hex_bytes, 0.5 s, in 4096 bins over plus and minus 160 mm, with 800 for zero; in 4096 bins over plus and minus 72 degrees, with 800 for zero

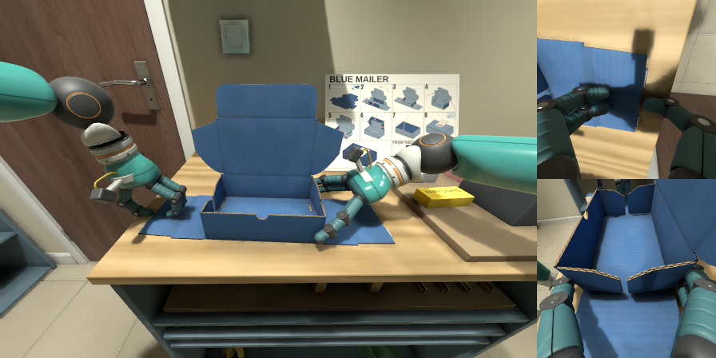R 93 251 292, -85 52 -2, 1 4 100, 126, tips 0 -79 144, 12 76 145, -12 72 146. L -235 274 300, 17 98 7, -99 16 4, 42, tips 0 30 128, 12 -29 131, -12 -29 131. Base. Head 0 31. Camera 277, 0 52 85, 100 0 0

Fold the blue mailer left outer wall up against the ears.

7FC80180180080080005A80080C8048007C281C8007E480A800800800800800800A7280080E811800800800800800800800800800800800
